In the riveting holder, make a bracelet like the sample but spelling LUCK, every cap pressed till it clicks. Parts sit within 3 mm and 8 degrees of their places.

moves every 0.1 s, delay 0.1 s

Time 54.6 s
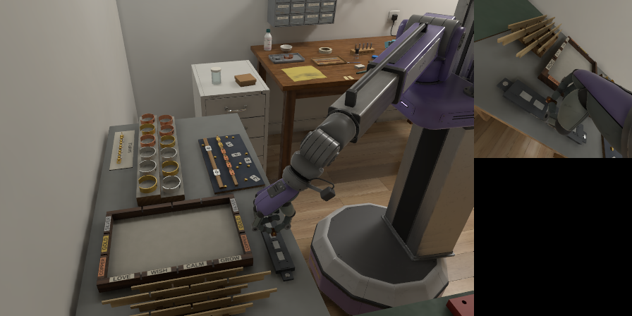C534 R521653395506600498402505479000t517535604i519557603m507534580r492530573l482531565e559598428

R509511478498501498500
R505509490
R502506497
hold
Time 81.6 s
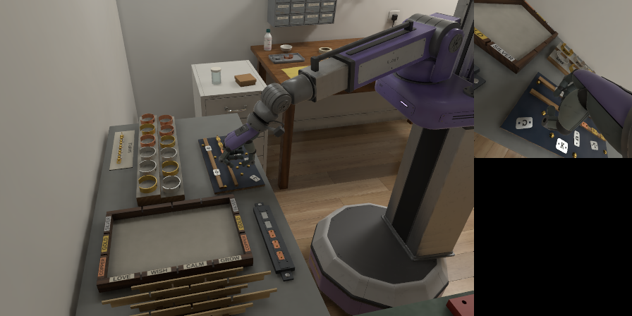C534 R499652465500600500402500479007t517529604i518567605m507536587r491531578l482533570e547598486

R483506546
R487509537
R491509525
R496507514
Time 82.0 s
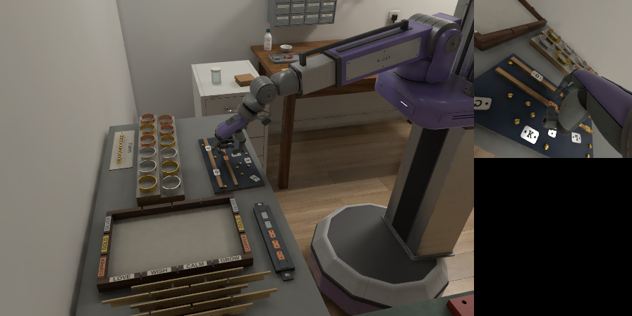C534 R492654482501600499402500478007t517529604i518567605m507536587r491531578l482533570e542600500

R499505506
hold
hold
hold
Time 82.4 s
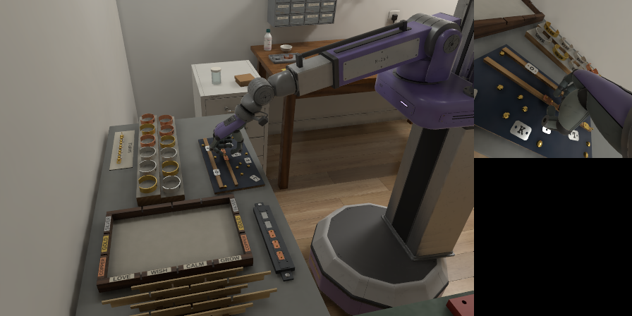C534 R491657486500600500402500478007t517529604i518567605m507536587r491531578l482533570e541602503

R499503498500499501500
R497506496
R497507496500499500500
R499505499
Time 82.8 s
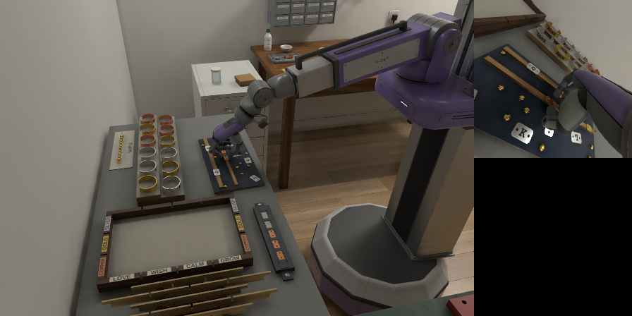C534 R490659485500600500403500477007t517529604i518567605m507536587r491531578l482533570e540603503

hold
R501500501
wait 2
Rt500503500i500497500
Rt501504500i501495499
hold
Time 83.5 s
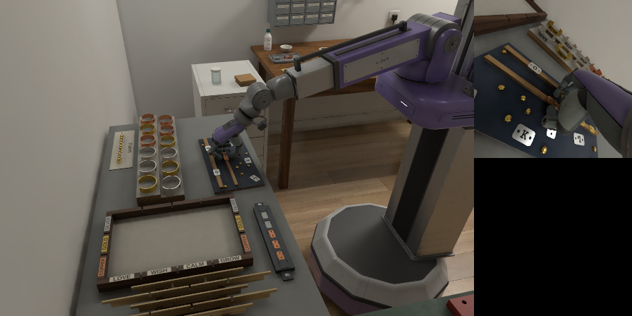C534 R490660484500600500403500477007t517529604i518566605m507536587r491531578l482533570e540604502

Rt500503500i501495499
Ri501495499
Rt500502500
Rt500502500i500496499
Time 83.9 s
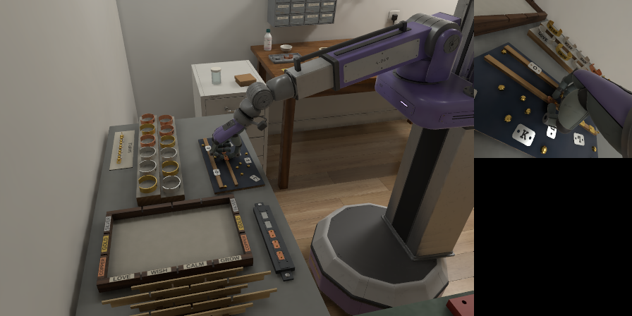C534 R490660484500600500403500477000t518534604i519560604m507536587r491531578l482533570e540604502

Rt500501500i500499500
Rt500500499i500499499m500500498r500499498l501499499
Rm500499496r500499496l501499497
Rt500502499i500497499m500498496
R501498501m500498496r500499496l501500497
R501497501i500498500m500499497r500499496l501500498
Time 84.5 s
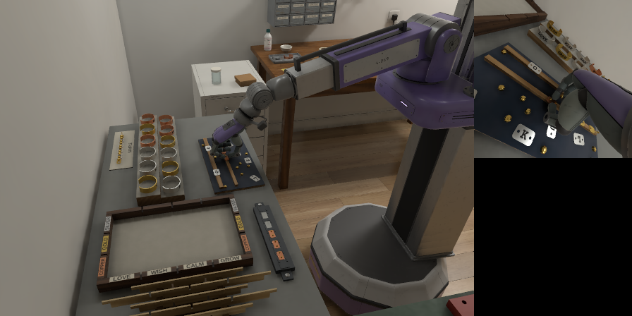C534 R490660484500600500403500477000t517535604i519557603m507535584r492531576l482532567e540604502

R500495501m500500497
R500493501t500502499m500500498
R500490501r500500498
R501490501
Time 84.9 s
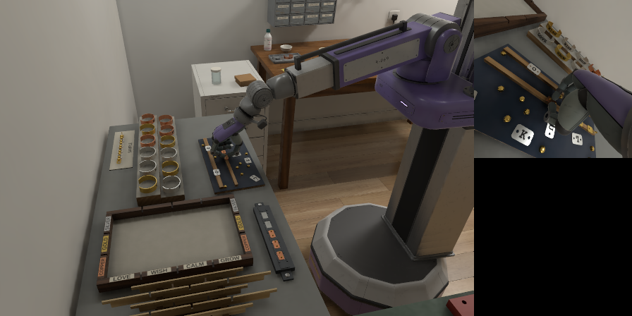C534 R490658484500600500403500477000t518536604i519557604m507534580r492530573l483531565e540603502

hold
hold
hold
R502495496500499500500
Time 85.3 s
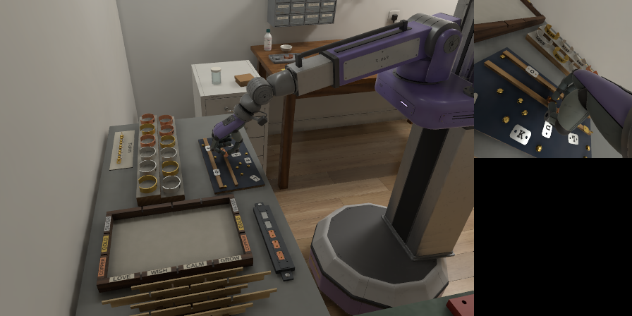C534 R490656484500600500403500477000t518537604i519557604m507534580r492530572l483531565e540601502

R505491490
R510489478499499500500t500500499i501497498
R514490466499499500500
R517493457499499500500
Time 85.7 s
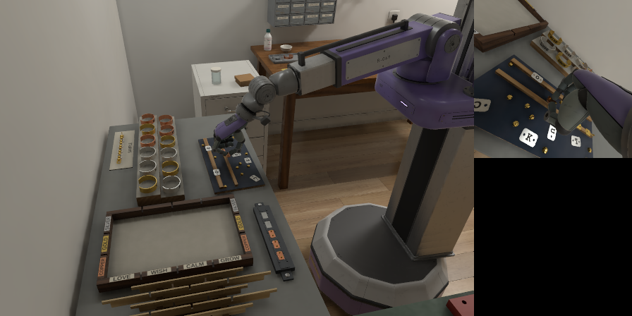C534 R492653478500600499403500476000t518536604i519557604m507534580r492530572l483531565e541599499

R519496453499499500500
R521498451498498500500
R521499450
R521499450
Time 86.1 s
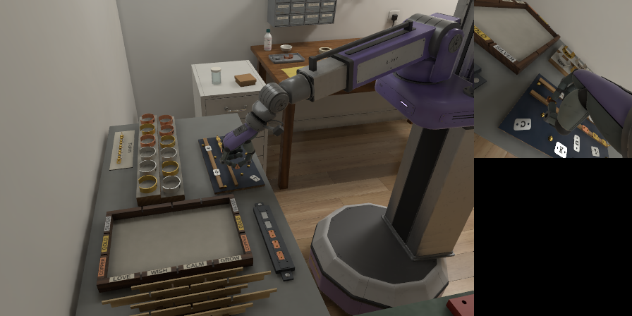C534 R500652460500600498403500474000t518536604i520557604m507534580r492530572l483531565e547598485

R520499450499499499500
R520499451
R520499451498498499500
R521500451
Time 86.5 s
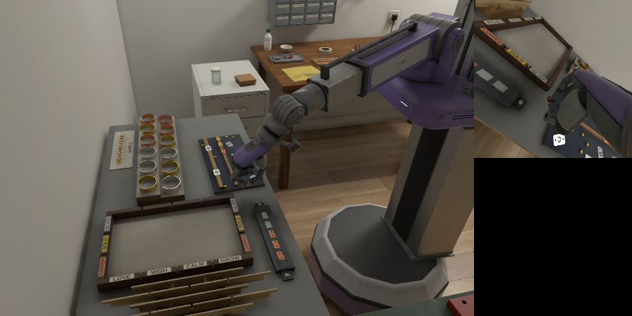C534 R507652440501600498404500473000t518536604i520557604m507534580r492530572l483531565e552598469

R520501451
R519504452499499500500
R518507456499498500500
R515511466498498500500
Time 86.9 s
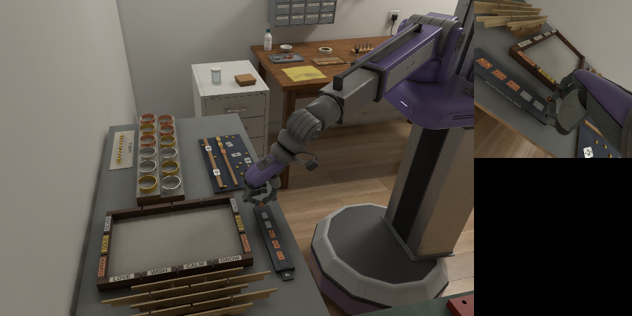C534 R515653420501600497404500471000t518536604i520557604m507534580r492530572l483531565e558599452

R510512478
R505509489
R502505496
hold
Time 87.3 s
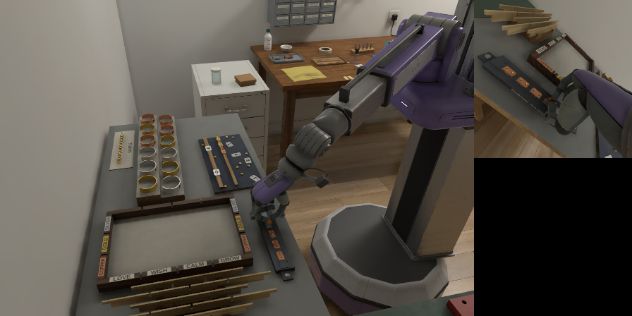C534 R518658412501600495405500470000t518536604i520557604m507534580r492530572l483531565e560603444

hold
hold
R501502501500501498500
R502504500501502497500
R502504500
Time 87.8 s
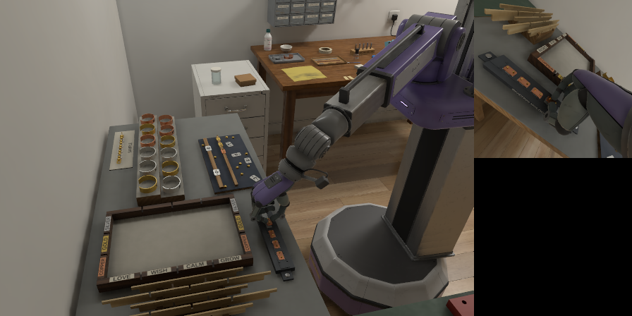C534 R518658412502600495404500470000t518536604i520557604m507534580r492530572l483531565e560604444

R501503501
R500502503
R499500504
R498500503
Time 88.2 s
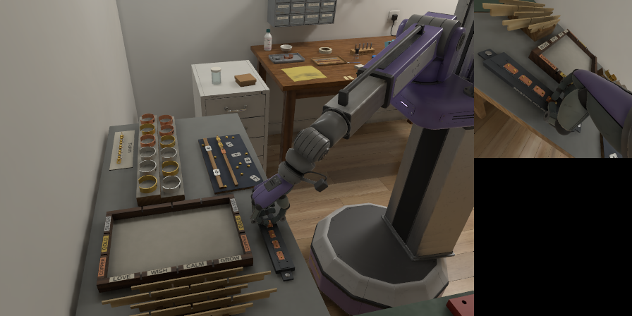C534 R519660412504600496404502472000t518536604i520557604m507534580r492530572l483531565e560604443

R497500501
hold
R499499501
hold
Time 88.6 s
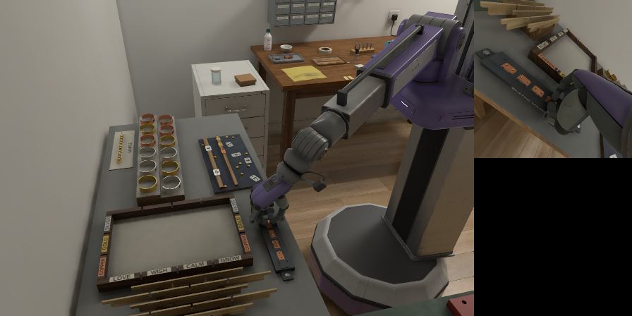C534 R518660412504600496404502472000t519536604i520557604m507534580r492530572l483531565e559605443

hold
Rt499501500i500499499r500500499
Rt500500499i500501500r500499500
Rt500499500r499500500
Rr500500499
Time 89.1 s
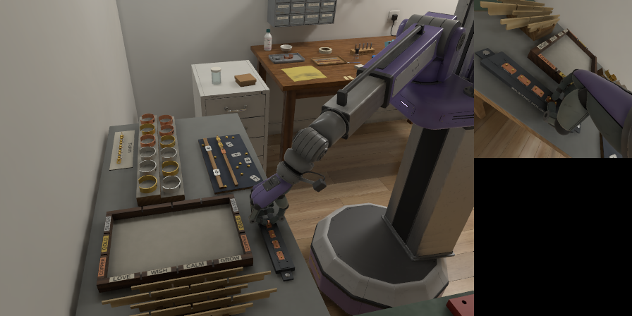C534 R518660412504600496404502472000t519536604i520557603m507534580r492530573l483531565e559605443

Rt500498500i500501500r500500499
Ri500502500
Rt499494500i499505501r500501500
Rt498491501i499508502m500501503r500501502l500500502
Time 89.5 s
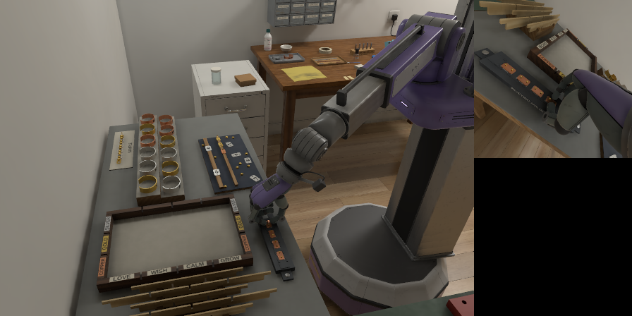C534 R518660412504600496404502472000t520534604i520558603m507534580r492530573l483531565e559605443

Rt497491500i499507501m500501505r500501503l500500504
Rt497494500i499506501m500502505r499501503
Rt499500500i498504501m500501504r499501503
Rt500504500i498503501l500501502
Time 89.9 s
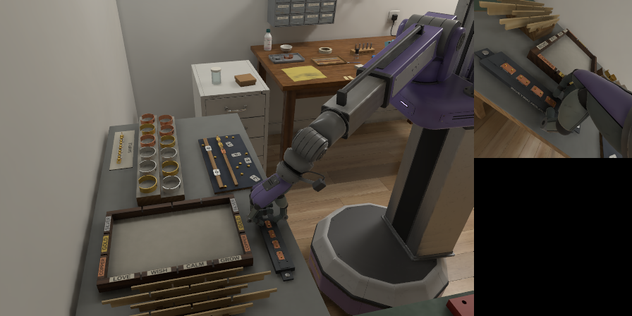C534 R518660412504600496404502472011t517524604i519565604m507535584r492531576l482531568e559605443

Rt501505500r500500501l500501502
Rl500501502
R500499501
R500497501
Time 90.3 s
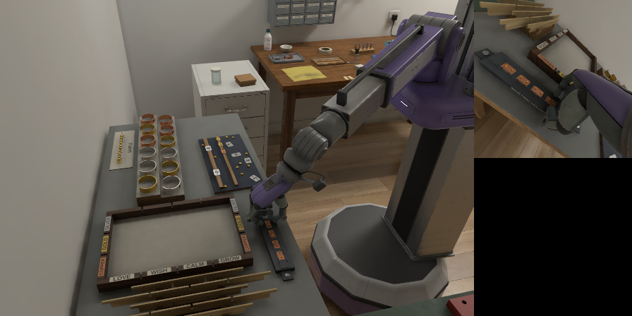C534 R518660412504600496404502472008t517529604i518566604m507536586r491531578l482532570e559605443

R502495502501503501500t500502499i500498500r500500499
R505492503503507503500t500506497i501493497m500499497r500499496l501500497
R506492503504507503500t501509496i502489495m500498496l501499496
R504494502503504502500t500498501i500501501m499501501r500500501l500500501
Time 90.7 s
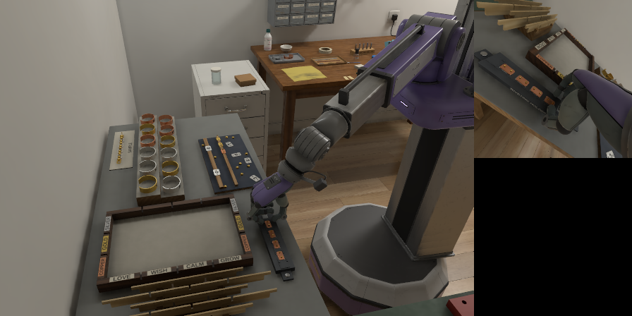C534 R519659412502600498403501476004t518531603i518565604m507536586r491531578l482532569e561603442

Rr500500502
Rm500501503l500501502
Rm500500501l500501502
R500498502
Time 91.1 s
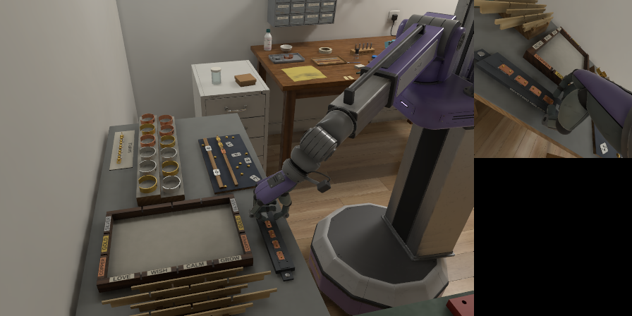C534 R519658413500600500402500479006t518530604i518565605m506536586r491531578l482532570e562603441

R499494505
R497489510
R492486522
R488487534
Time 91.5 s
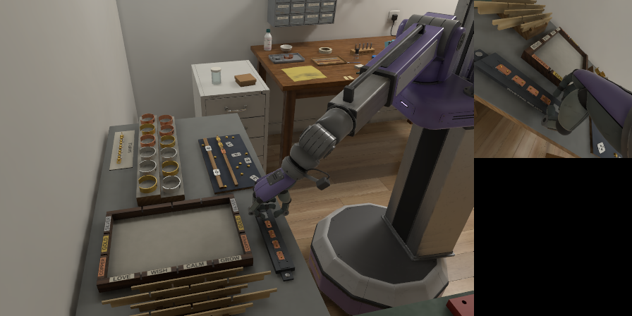C534 R519656414500600500402500479007t518529604i518565605m506536587r491531579l482532570e562601442

R484491545
R482494549500499500500
R481497552
R482499551
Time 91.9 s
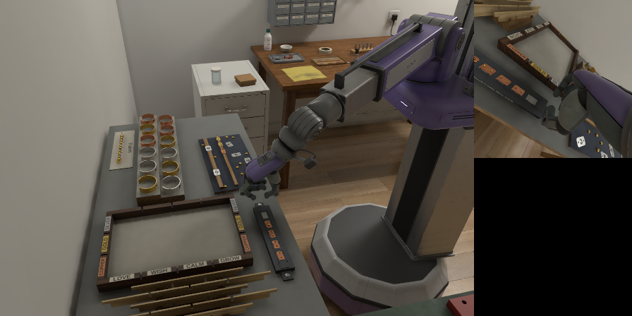C534 R513652430500600500402500479007t518529604i518565605m506536587r491531579l482532570e558598456

R482499551
R481499551
R481499551500499501500
R481499551
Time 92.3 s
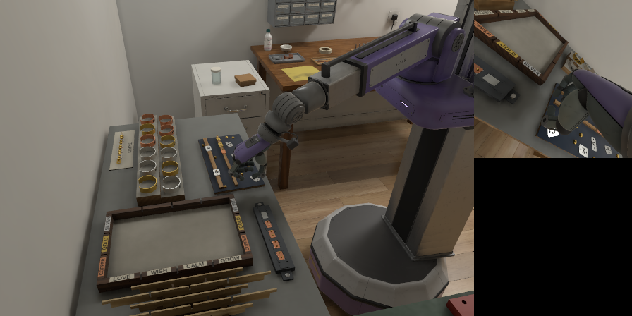C534 R506652450501600500402501478007t518529604i518565605m506536587r491531579l482532570e552598473

R482499552
R482499552
R482499551
R481500551
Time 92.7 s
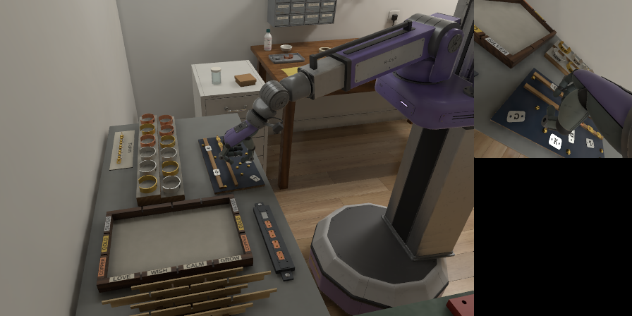C534 R498652470500600499403500477007t518529604i518565605m506536587r491531579l482532570e547598490

R482503550501499500500
R483506547
R487509537
R491509525
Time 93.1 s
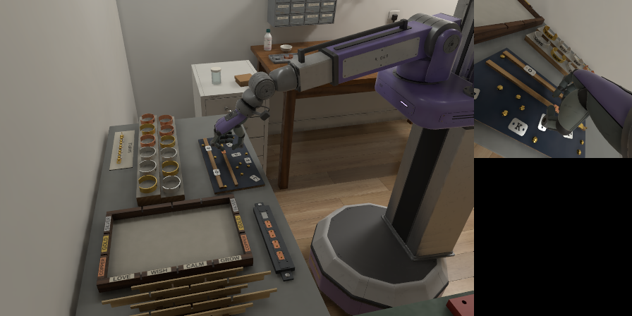C534 R491653489500600500403500476007t518529604i518565605m506536587r491531579l482532570e541599506

R496508514
R499505506500500500500
R500502502
hold
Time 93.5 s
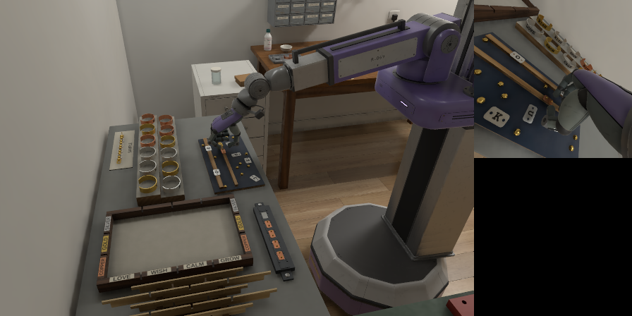C534 R488657495500600500403500476007t518529604i518565605m506536587r491531579l482532570e539602511

hold
hold
R499503498500499500500
R498506496500498500500
R498507496
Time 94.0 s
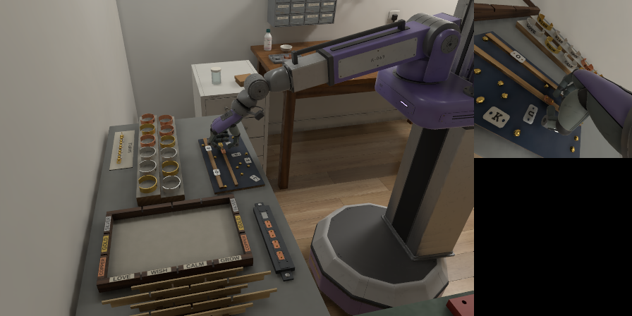C534 R488658495500600500403500475007t518529604i518565605m506536587r491531579l482532570e538602511

R499505499
hold
hold
hold
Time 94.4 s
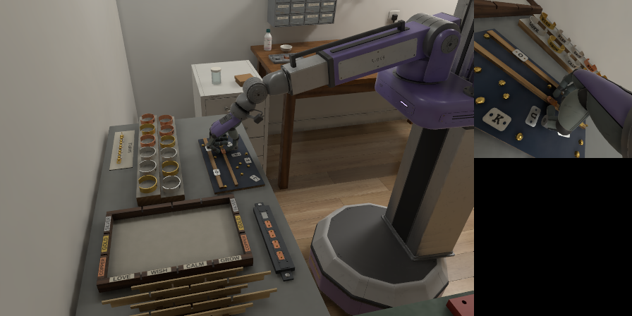C534 R487660494500600500403500474007t518529604i518565605m506536587r491531579l482532570e537604511

Rt500502500i500498499
Rt500505500i501495499
hold
Rt500504500i501495499
Ri500495499
Rt500502500i500495499
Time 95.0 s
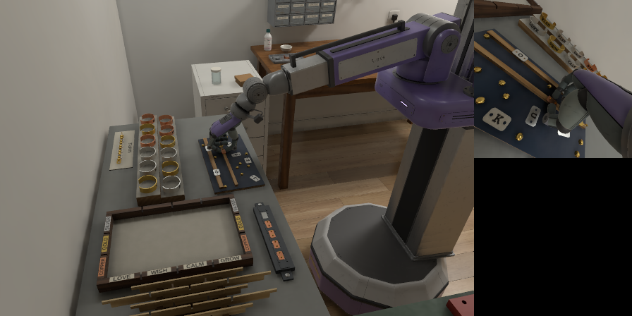C534 R487660494500600500403500474000t518534604i519561604m506536587r491531579l482532570e537604511

Ri500496499
Rt500500499i500499499m500500499r500500498l501500499
Rm500499497r500499497l501499497
Rt500503498i500498499m500499496r500499496l501499496
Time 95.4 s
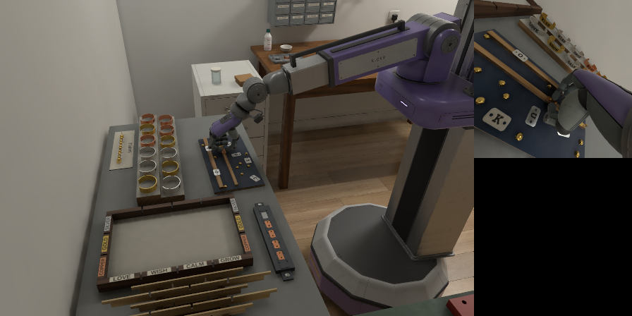C534 R487660494500600500403500474000t518535604i519557603m506536586r491531578l482532570e537604511

R501498501t500502499m500499496r500499496
R501496501m500499496r500499496l501500498
R500494500
R500491500r500500497l501500499
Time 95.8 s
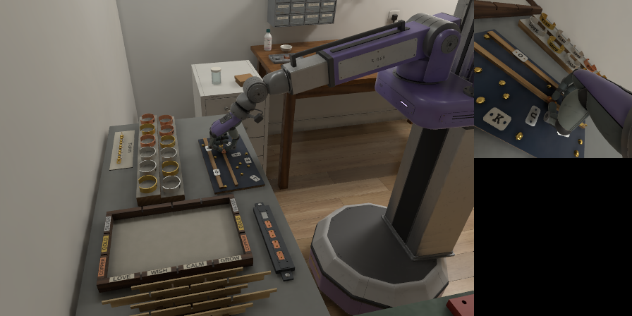C534 R488659494500600500403500474000t518536603i519557604m506535582r492530574l482531566e537604511

R500489501
R501492501
hold
hold
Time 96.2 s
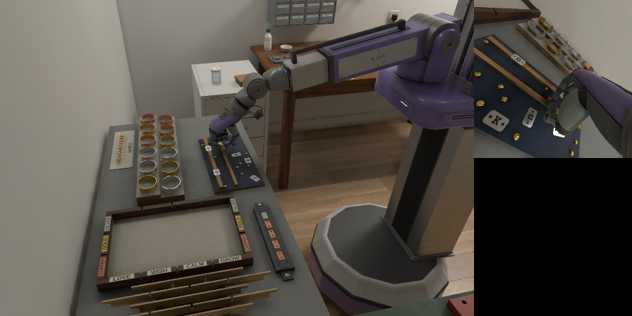C534 R487656494500600500403500474000t518536603i519557604m506534580r492530573l483531565e537601511

hold
R502495497499499500500
R505491490
R510488478
R514490466
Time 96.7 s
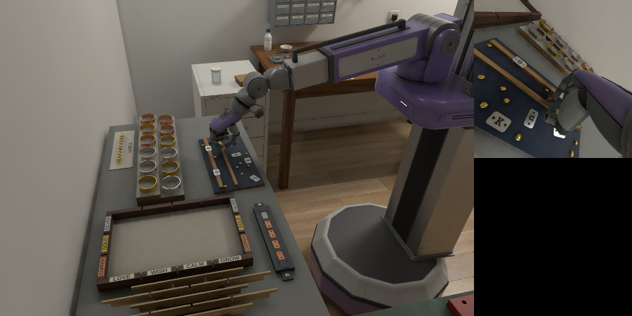C534 R488655492500600499404500474000t518536603i519557604m506534580r492530573l483531565e538600510

R518493456499499500500
R520496451
R521498448499499499500t499500500i501497498
R521499448499499499500
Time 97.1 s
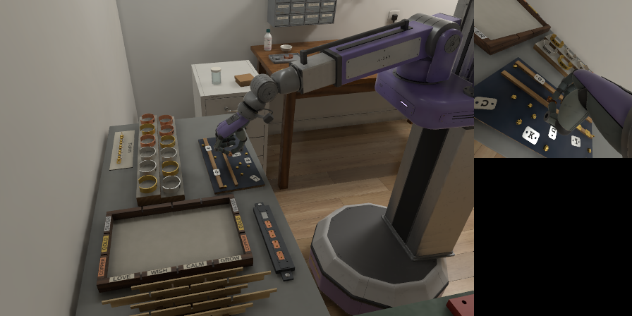C534 R494652477500600499404500473000t518536603i519557604m506534580r492530573l483531565e543598497

R521499449
R521499450498499500500
R522499449
R522499449
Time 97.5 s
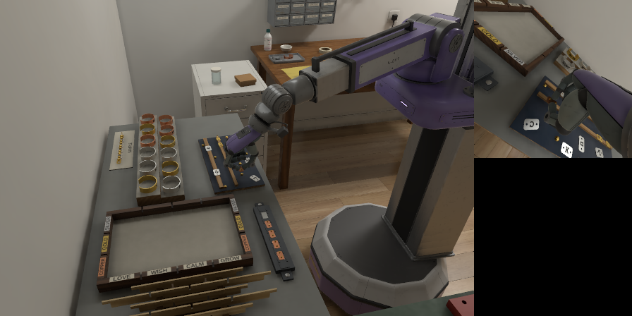C534 R502652456501600498404500472000t517535604i520557603m506534580r492530573l483531565e549598481

R521500450499499499500
R520501450498499499500
R520504452
R519508455
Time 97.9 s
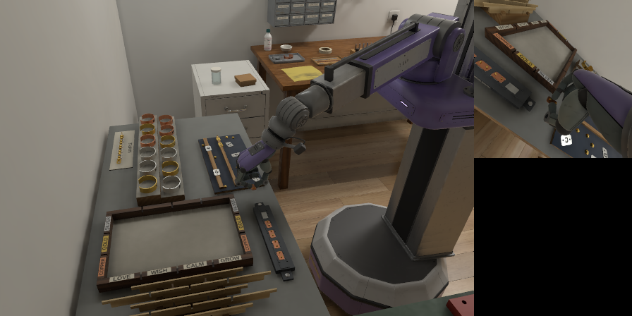C534 R510652436502600497404501471000t517535604i520557603m506534580r492530573l483531565e555598464

R514511466499499500500
R509512478
R505509490
R503506496499500499500
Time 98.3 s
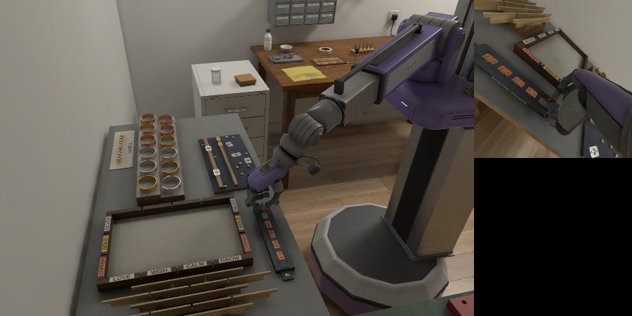C534 R516657421502600496404500470000t517535604i520557603m506534580r492530573l483531565e559602452

hold
hold
hold
R501501501500501499500t501501500
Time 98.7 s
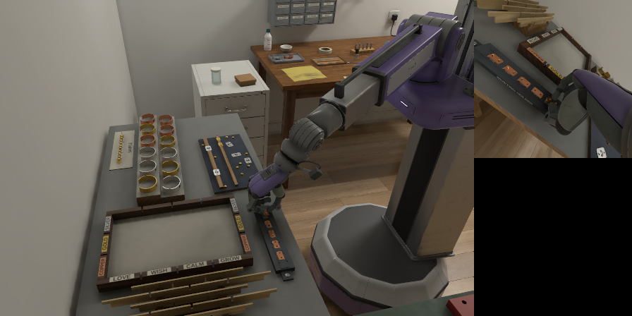C534 R517658420502600495404501470000t517535604i520557603m506534580r492530573l483531565e559603451

R502503501
R502504501500501499500
R501503501
R500501502
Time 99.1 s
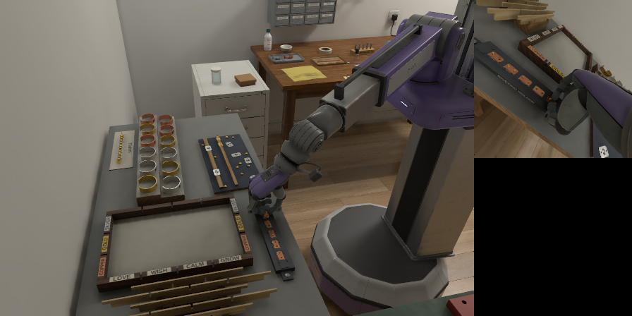C534 R517660420504600496404502472000t518536605i520557603m506534580r492530573l483531565e559604451

R499500503
R498500503
R498500502
R498500501
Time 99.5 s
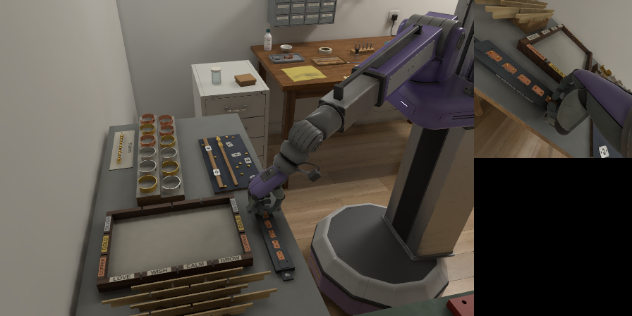C534 R517660420504600496404502472000t519536604i520557603m506534580r492530573l483531565e559604451

hold
hold
Rt498501498i500498499
hold
